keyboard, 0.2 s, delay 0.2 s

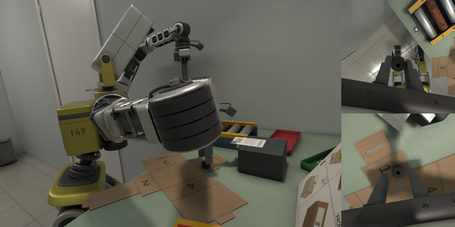R 81 260 537, 0 100 0, 26 0 -97, 39. L 65 31 898, 0 100 0, 3 0 -100, 26. Base. Camera 301, -2 21 98, 100 9 0

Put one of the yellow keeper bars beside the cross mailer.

R> d20 r17 w34 e11 x6 L> x4
